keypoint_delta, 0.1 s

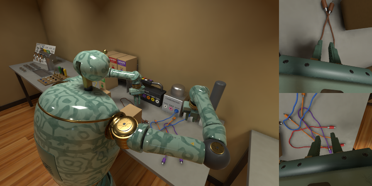R 319 529 612, 8 97 24, 96 -1 -29, 29. L 10 632 904, 10 94 -33, -92 -5 -40, 19. Base. Camera 732, 2 51 86, 100 -4 0

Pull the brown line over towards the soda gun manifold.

R500500500 L498516508509494487509493488 B500500500
